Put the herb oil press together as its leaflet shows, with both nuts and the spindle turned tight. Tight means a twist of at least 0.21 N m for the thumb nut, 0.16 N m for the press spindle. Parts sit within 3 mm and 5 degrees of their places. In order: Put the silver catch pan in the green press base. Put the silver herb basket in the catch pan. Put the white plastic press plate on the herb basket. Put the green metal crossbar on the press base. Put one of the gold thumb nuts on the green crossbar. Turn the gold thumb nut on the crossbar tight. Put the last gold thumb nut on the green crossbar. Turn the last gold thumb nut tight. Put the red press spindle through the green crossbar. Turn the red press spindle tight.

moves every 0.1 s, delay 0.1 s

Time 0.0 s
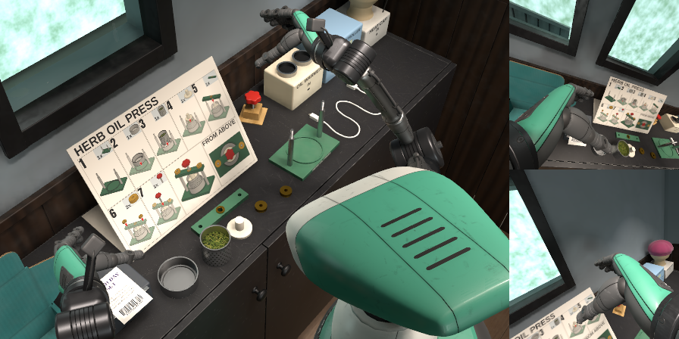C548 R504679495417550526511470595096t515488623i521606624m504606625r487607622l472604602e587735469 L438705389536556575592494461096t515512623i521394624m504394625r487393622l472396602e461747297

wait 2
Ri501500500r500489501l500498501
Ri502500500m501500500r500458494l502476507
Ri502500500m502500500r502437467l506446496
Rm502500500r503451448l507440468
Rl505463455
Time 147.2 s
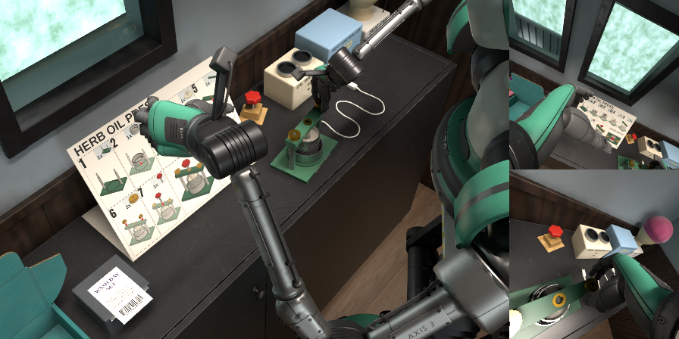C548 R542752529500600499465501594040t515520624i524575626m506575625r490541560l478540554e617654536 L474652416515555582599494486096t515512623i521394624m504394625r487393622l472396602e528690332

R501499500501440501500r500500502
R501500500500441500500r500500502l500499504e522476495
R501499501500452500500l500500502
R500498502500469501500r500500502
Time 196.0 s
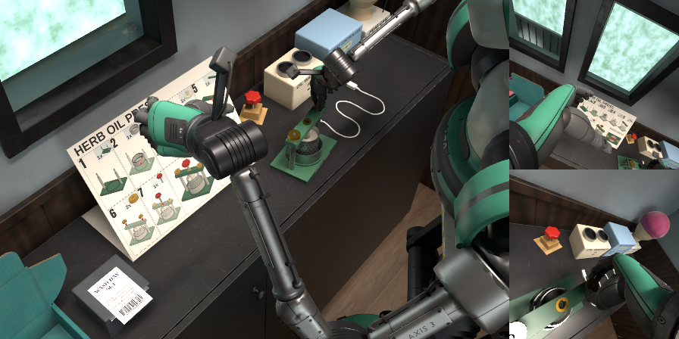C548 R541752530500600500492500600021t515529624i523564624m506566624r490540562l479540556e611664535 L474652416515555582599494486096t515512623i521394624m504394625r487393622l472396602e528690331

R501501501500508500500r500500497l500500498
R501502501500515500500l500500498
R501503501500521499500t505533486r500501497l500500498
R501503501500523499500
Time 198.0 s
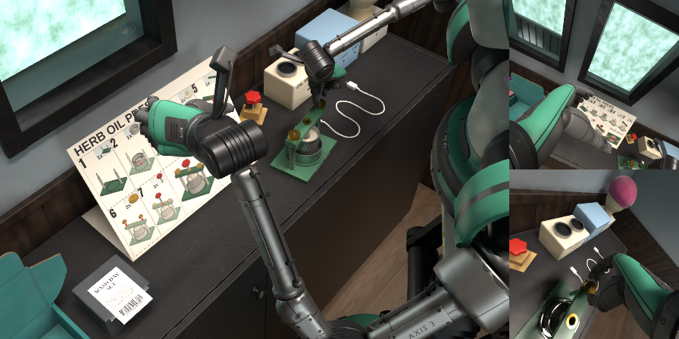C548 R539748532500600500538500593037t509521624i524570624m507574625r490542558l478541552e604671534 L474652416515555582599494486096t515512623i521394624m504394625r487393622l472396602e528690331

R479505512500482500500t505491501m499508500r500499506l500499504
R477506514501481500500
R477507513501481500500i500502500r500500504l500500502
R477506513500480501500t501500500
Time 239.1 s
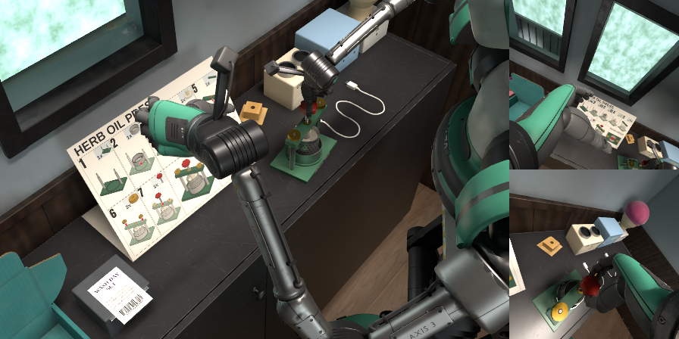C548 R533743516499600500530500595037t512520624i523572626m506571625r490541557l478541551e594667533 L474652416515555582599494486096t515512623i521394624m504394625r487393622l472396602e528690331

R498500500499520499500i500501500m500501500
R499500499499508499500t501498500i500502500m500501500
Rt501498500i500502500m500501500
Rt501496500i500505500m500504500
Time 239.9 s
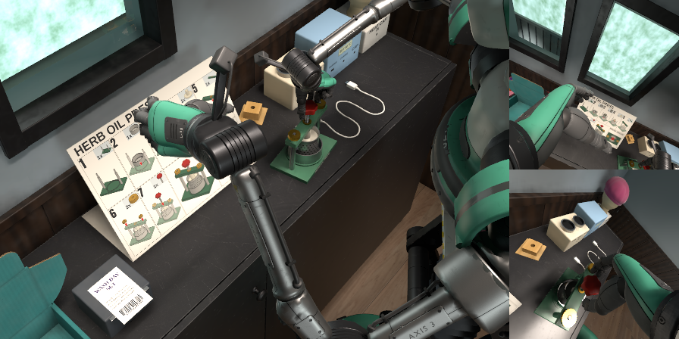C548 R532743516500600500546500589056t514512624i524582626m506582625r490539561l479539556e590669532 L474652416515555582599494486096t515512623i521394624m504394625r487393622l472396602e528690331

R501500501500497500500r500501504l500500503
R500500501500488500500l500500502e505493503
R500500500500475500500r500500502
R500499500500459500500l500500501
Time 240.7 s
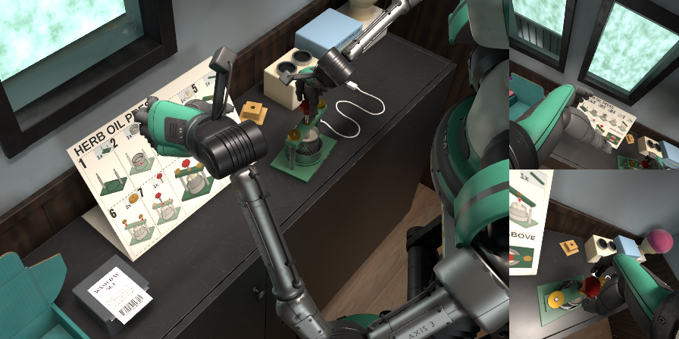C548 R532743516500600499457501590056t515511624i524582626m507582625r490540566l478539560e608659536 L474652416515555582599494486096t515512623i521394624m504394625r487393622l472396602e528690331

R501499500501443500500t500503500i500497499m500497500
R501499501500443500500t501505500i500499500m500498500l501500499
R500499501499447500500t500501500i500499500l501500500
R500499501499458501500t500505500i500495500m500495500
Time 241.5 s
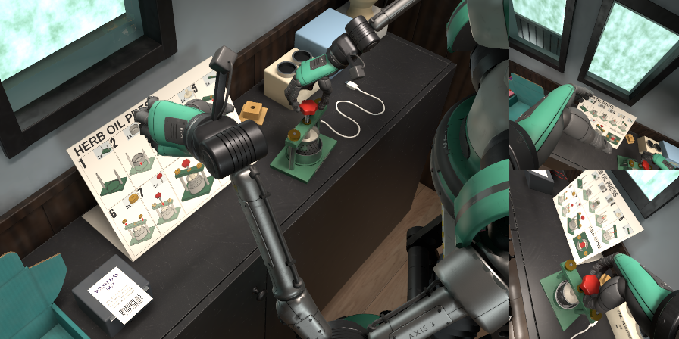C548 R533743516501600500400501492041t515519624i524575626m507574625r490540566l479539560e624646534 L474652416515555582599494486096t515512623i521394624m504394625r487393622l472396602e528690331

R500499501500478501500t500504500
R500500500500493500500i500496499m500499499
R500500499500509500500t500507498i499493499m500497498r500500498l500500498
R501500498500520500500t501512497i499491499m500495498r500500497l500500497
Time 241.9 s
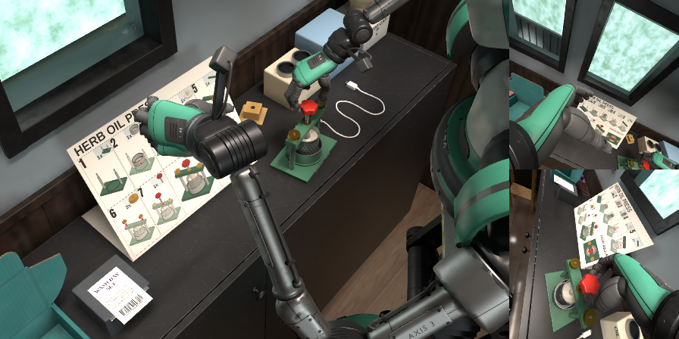C548 R533743517500600500402500480038t514521624i524574625m507572625r490540565l479539559e623645534 L474652416515556582599494486096t515512623i521394624m504394625r487393622l472396602e528690331

R501500499500524500500r500500497
R500499499500526500500m500494499r500500497l501500497
R500499499500527500500i499492499r500500497
R500500499500532500500t503511498r500500497l501501498
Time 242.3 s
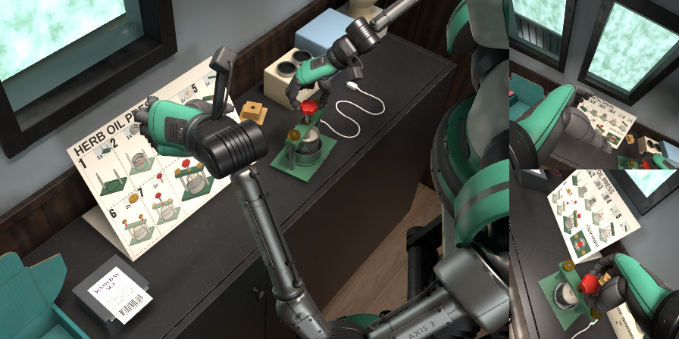C548 R533743517500600500401500515036t514521624i524573625m507571625r490540561l479539555e624647534 L474652416515555582599494486096t515512623i521394624m504394625r487393622l472396602e528690331

R500500498500542500500r500500497l500500498
R499500498500552500500
R499500498500557500500t504512498r500501497l500500498
R498500498500557500500
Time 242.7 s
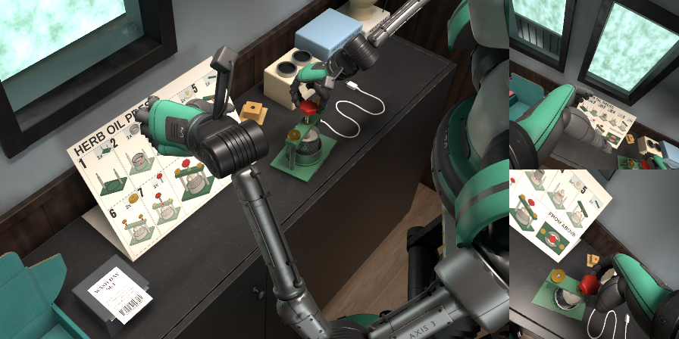C548 R533743517499600500432500574036t513520624i524572625m507571625r490540558l479539553e616655536 L475652416515556582599494486096t515512623i521394624m504394625r487393622l472396602e528690331

R498500498500557499500e454530499
R498500498500557499500i499494499m499496499r499501499l500501499
R497500499500557499500
R497500499500553499500t503508499i500497499m500498499r500501500
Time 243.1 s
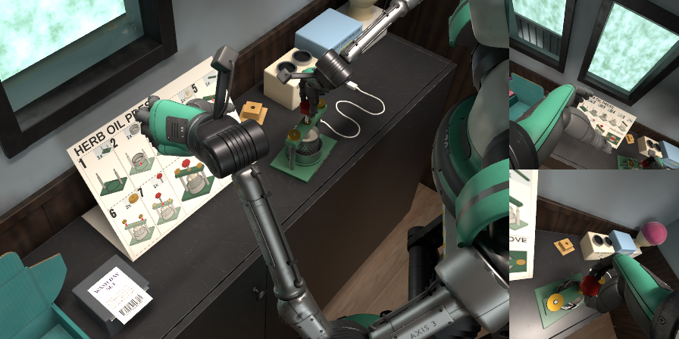C548 R533743516499600500505500600036t513520624i523572625m506570625r490541557l479540552e599666534 L475652416515555582599494486096t515512623i521394624m504394625r487393622l472396602e529690331

R497499499499541499500t501501500i500499500m501500500r501500500l500499501
R498499499499523499500t501499500i500501500m501501500e483506495
R499500500500501499500t501498500i500501500r500499500
R499500500500479499500t501498500i500502500m500501500
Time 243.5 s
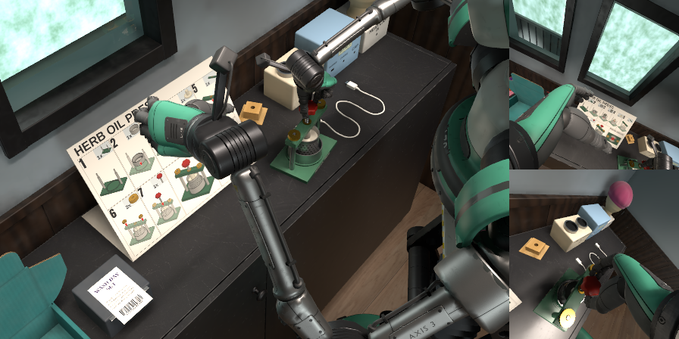C548 R532743516500600501540500592040t512518624i523573625m506573625r491541557l478539552e592669533 L474653416515556582599494486096t515512623i521394624m504394625r487393622l472396602e528690331

R500500499500460500500t501498500i500503500m500501500
R501500499500448500500t501496500i500505500m500504500r500500501
R502499500500443500500t501497500m500506499r500499503l501499502
R502499500500442500500t502506500i500495500m500496500r500500509l501500507
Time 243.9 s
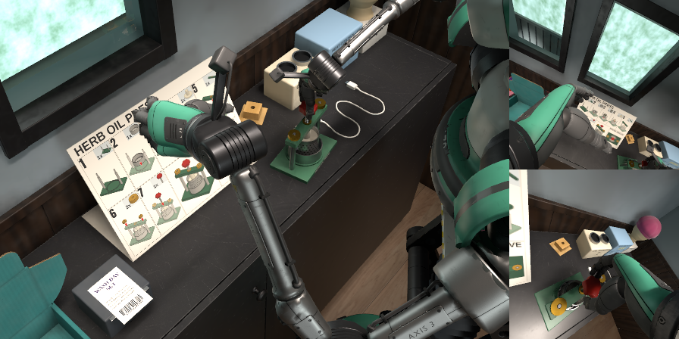C548 R532743516500600500475500597048t514514624i524578625m507577625r491540558l478539553e604662536 L474652416515555582599494486096t515512623i521394624m504394625r487393622l472396602e528690331

R502500500500442500500t501506500i500495500m500495500
R501500500500447500500t501506500i500495500
R501499501500459500500t500502500i500499500m500500499
R501499501500477501500t500506499i500497499m500498499r499500499l500500499
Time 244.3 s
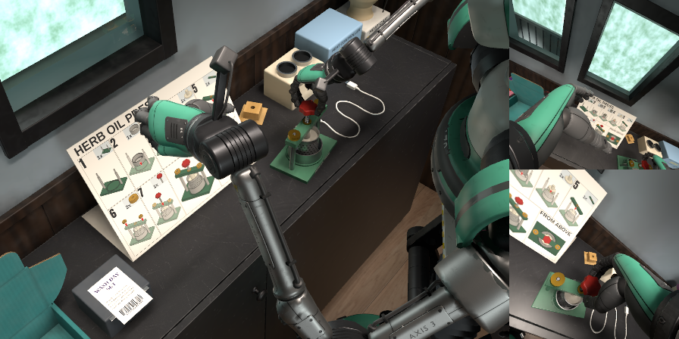C548 R533743516500600500418500557040t515519624i524574626m506573625r491541566l479539559e619652535 L474652416515555582599494486096t515512623i521394624m504394625r487393622l472396602e528690331

R500500501499500501500t500511498i499494499m500495499r499500497l500500497
R500500500499521500500t500512498
R499500500500540500500t500509499r500500497l501500497
R499500500500552500500r500500497
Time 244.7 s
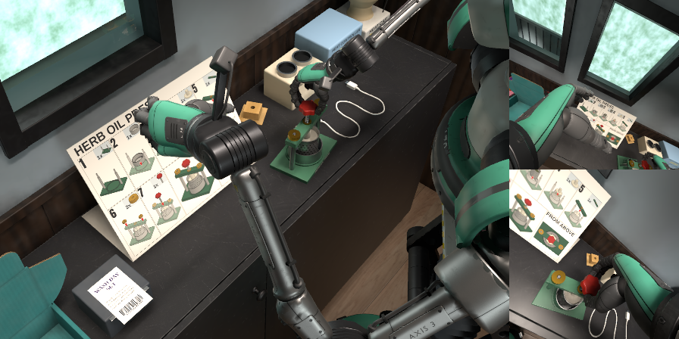C548 R533743516500600500432500573038t514520624i524573625m506572625r490540563l479539556e615655536 L474652416515555582599494486096t515512623i521394624m504394625r487393622l472396602e528690331

R499500500500557500500t501510499l501501498
R499501499500558499500t502512498i500495499r500500497l500500498e452526496
R499500499500559499500t503514498i500494499m500495499l500500498
R499500499500554499500t502508499i500497499m500497499r500500499l500500499
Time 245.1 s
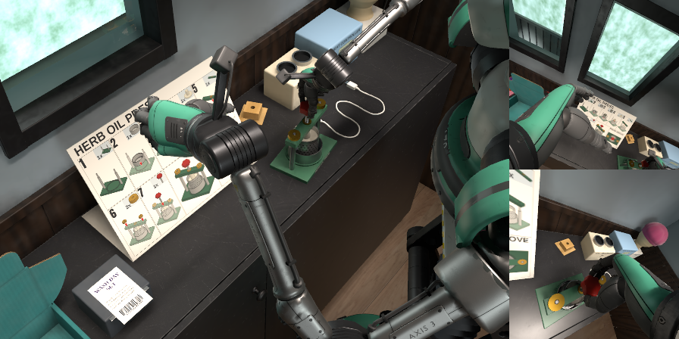C548 R533743516499600500506500600037t513520624i524572625m506572625r490540559l479540554e598665535 L474652416515556582599494486096t515512623i521394624m504394625r487393622l472396602e528690331

R499500499500541499500t501501500i499500500m500499500r500500501l500500501
R499500500500523499500t500498500i499501500m500501500
R499500500499501500500t501498500i499501500m500501500
R500500500499479500500t501497500i500502500m500501500r500500501
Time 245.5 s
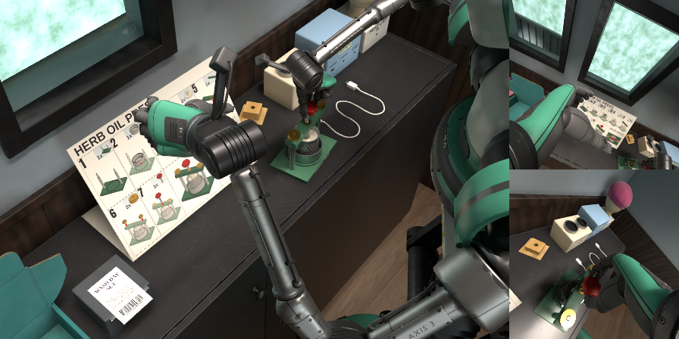C548 R532743516500600500540500592041t513518624i523574625m506574625r490540560l478540554e591669533 L474653416515556582599494486096t515512623i521394624m504394625r487393622l472396602e528690331

R501500500500460500500t501497500i500503500m500502500
R501500500501449500500t500493500i500507500m500507500r500500502l501500502
R501500500500444500500t501495500i500507500l501499502
R501499500500443500500r500501503l501499503
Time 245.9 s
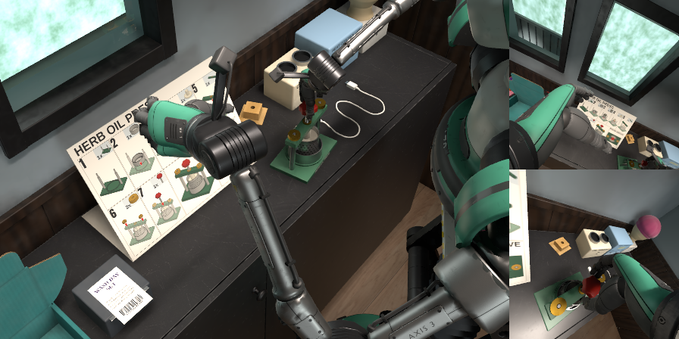C548 R532743516500600500476500597053t514512624i523580625m506580625r490540562l479539556e604663535 L474652416515555582599494486096t515512623i521394624m504394625r487393622l472396602e528690331

R501499501500443501500r500500502l500500502
R501499500500443501500t501504500i500499500m500499500r500500503l500500503
R502500500500442500500t501509499i500496500m500496499r500500501l500500501
R502500501500447500500t500504500m500496500r500500501l500500501
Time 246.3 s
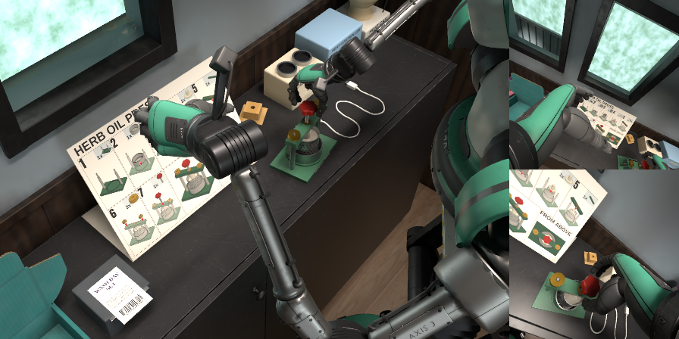C548 R533744516501600500413501550050t515516624i523580625m506580625r490540565l479539559e620651535 L474652416515555582599494486096t515512623i521394624m504394625r487393622l472396602e528690331

R500499502499458501500t500504500i500492500m500495500r500500501
R499499501499468501500t500503500i500495500m500495500
R500499501499473501500i500495500m500495500
R500499501500475501500t500499500i501500500m500495500
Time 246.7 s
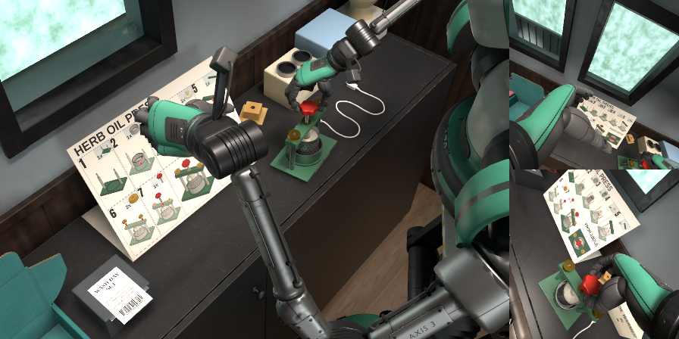C548 R533744516501600500400501501040t515519624i523574625m506574625r490540566l479539559e623646534 L474652416515555582599494486096t515512623i521394624m504394625r487393622l472396602e528690331

R500499501500476501500t500503500i500498500m500499500r500500499
R500499501500478500500t500508499i500495499m500498499r500500497l500500498
R500500500500490500500t500512498i499493499m500497498l501500497
R500500499500506500500t500509499r500500497e504502500
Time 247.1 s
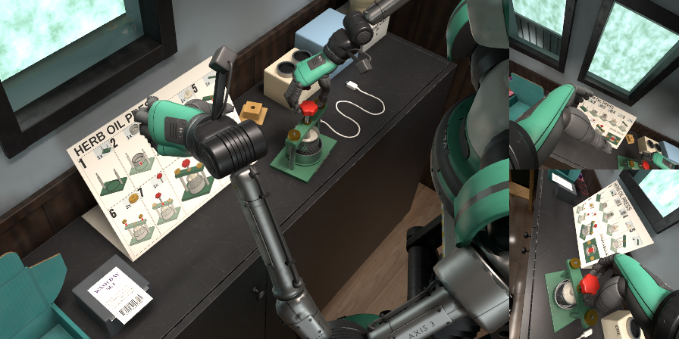C548 R533743517500600500403500475038t516521624i524574625m506572625r490540564l479539557e622645535 L474652416515555582599494486096t515512623i521394624m504394625r487393622l472396602e528690331

R501500499500518500500t500510498m500496499r500500497l501501497
R501500499500524500500t501511498i499491499m500494499r500500497
R500500500500526500500t502512498r500500497l500500498
R500500500500527500500r500500497l500500498
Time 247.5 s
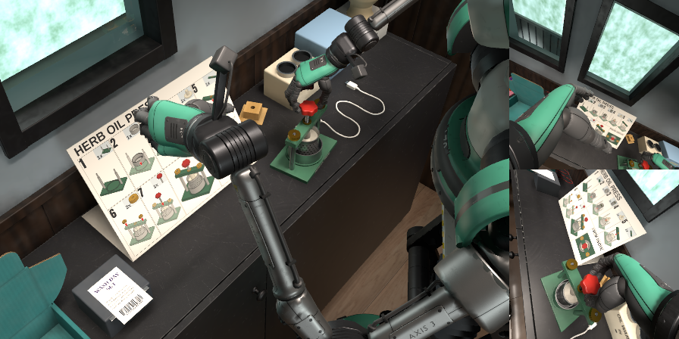C548 R533743516500600500400500504037t514521624i524573626m506572625r490540560l479540554e624647534 L474652416515555582599494486096t515512623i521394624m504394625r487393622l472396602e528690331

R500500499500530500500
R500500499500540500500t503512498r500501498l500501498
R499500499500550500500
R499500499500556500500
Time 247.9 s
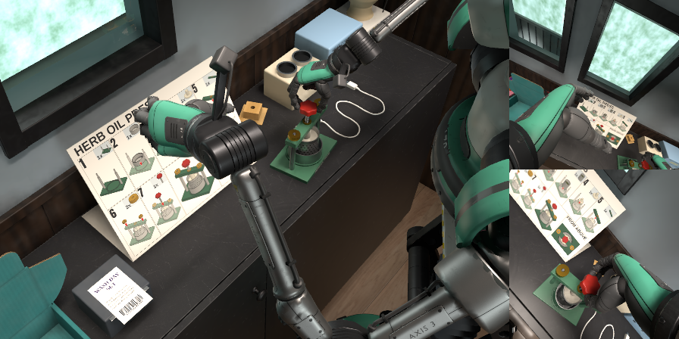C548 R533743516500600500417500555037t514520624i524573626m506571625r491541558l479541552e619651535 L474652416515555582599494486096t515512623i521394624m504394625r487393622l472396602e528690331

R499500499500557500500t504513497r499501499l500501499
R498500499500557500500e453529499
R498500499500558500500
R498500499500557499500t504514498m500496499r500501499
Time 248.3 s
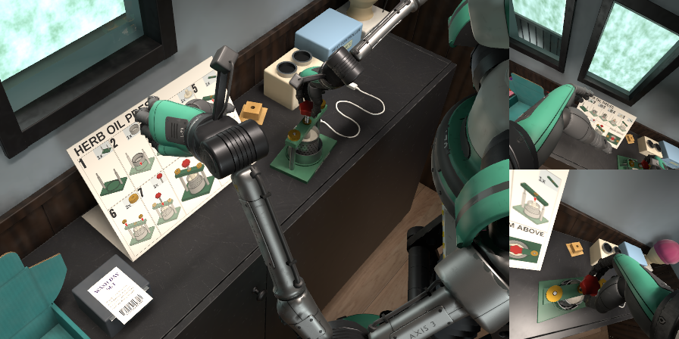C548 R533744516499600500482500598037t514520624i524572626m506571625r490542557l478542551e603662535 L474652416515556582599494486096t515512623i521394624m504394625r487393622l472396602e528690331

R498500499499554499500t503510499i499496499m500498500
R497500499499544499500t501503500i500499500m500499500
R498500499499531499500t501499500i500501500m500501500r500499501
R499500499499516499500t501499500i500502500
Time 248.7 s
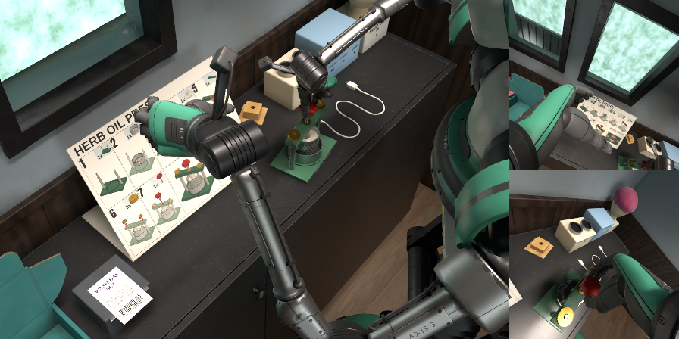C548 R533744516499600501542500591039t513519624i524573626m506573625r490542556l478542551e591669532 L474652416515555582599494486096t515512623i521394624m504394625r487393622l472396602e528690331

Rt501498500i500502500m500501500
Rt501498500i500503500m500501500
Rt501494500i500507500m500506500r500500502l500499501
Rt501494500i500508500m500509500l500499504
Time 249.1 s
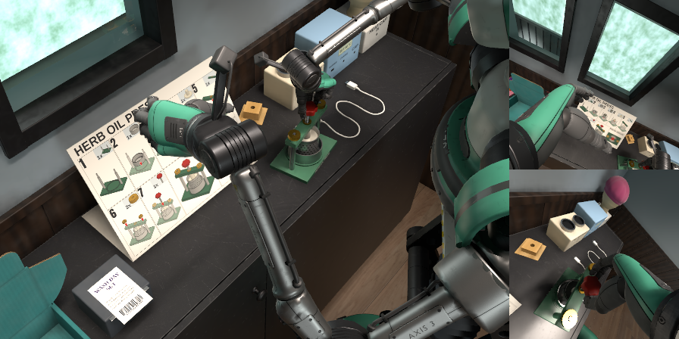C548 R532744516500600500547500588046t514516624i524577626m506576625r490541558l478541551e590670532 L474652416515555582599494486096t515512623i521394624m504394625r487393622l472396602e528690331

Ri500505500m500507500r500500504l500499503
Rm500503500r500499504l501499505
R500500500500495500500
R500500500500486500500r500500502l501499504
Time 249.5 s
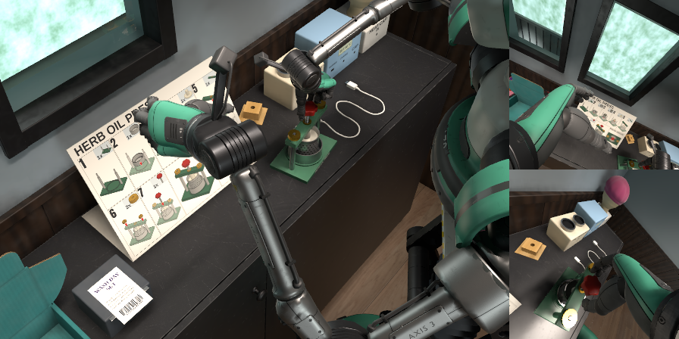C548 R532744516500600500545500589056t514511624i524582626m506582625r490540562l479540557e591670532 L474652416515555582599494486096t515512623i521394624m504394625r487393622l472396602e528690331

R500500500500473500500r500500502l500500502
R501500500500459500500r500500502l500500502
R501499501501448501500r500500502
R501499501500444501500r500500502
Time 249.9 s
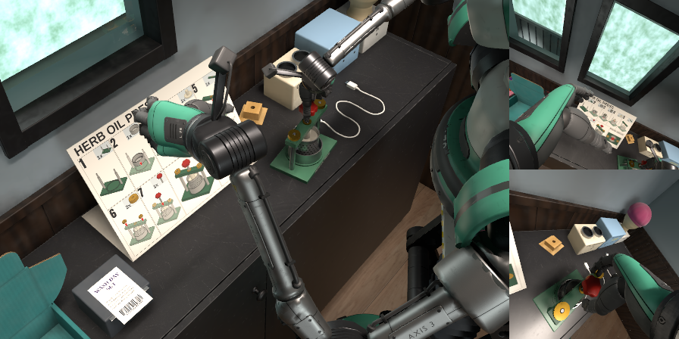C548 R532744516500600500494500600056t514511624i524582626m506582625r490540565l479539559e600665535 L474653416515555582599493486096t515512623i521394624m504394625r487393622l472396602e528690331

R501500500500443500500
R501500500500443500500
R501499500500443501500t501501500m500499500
R501499500500443501500t501506500i500498500m500497500r500500499l500500499
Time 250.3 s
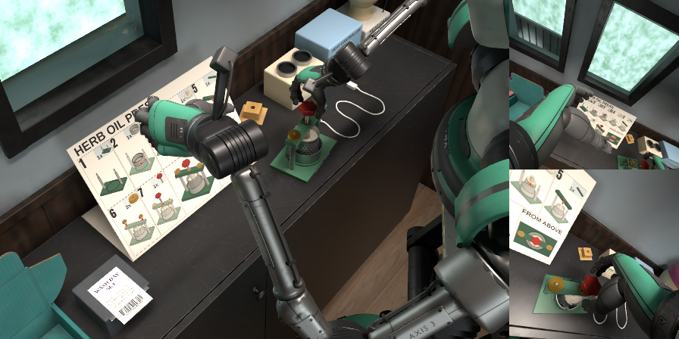C548 R533744516501600500424501565056t515511624i524582626m506582625r490540566l479539560e617654536 L474652416515555582599494486096t515512623i521394624m504394625r487393622l472396602e528690331

R501499500500448501500t500502500i500499500m500498500r499500500l501500500
R500499501499460501500t500506500i500494500m500494500r500500501
R500499502499469501500i500489500r500500501
R500500501499473500500i500494500m500495500
